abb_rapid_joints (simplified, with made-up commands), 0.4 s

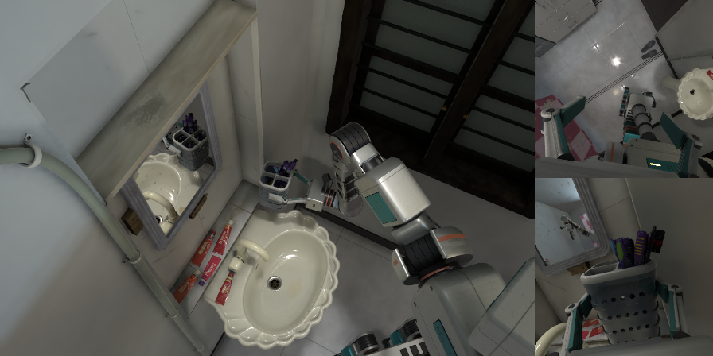R joints 140 63 130 124 94 130 -45, 344 -733 1051, 82 -57 2, -56 -82 -13, 108. L joints -30 147 68 74 -116 160 151, 451 288 1465, 0 0 -100, 0 -100 0, 144. Torso joints 367. Camera 578 24 2472, -13 -48 -87, -96 28 -2
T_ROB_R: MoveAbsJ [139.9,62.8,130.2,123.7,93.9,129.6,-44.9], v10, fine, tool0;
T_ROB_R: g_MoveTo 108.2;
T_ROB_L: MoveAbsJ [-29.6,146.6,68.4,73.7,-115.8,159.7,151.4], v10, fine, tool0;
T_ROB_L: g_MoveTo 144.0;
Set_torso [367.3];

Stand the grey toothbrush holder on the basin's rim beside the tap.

T_ROB_R: MoveAbsJ [147.4,76.3,135.7,120.3,97.7,118.4,-53.7], v150, fine, tool0;
T_ROB_R: g_MoveTo 100.2;
T_ROB_L: MoveAbsJ [-29.7,146.5,68.6,73.9,-115.8,159.6,151.6], v10, fine, tool0;
Set_torso [368.2];
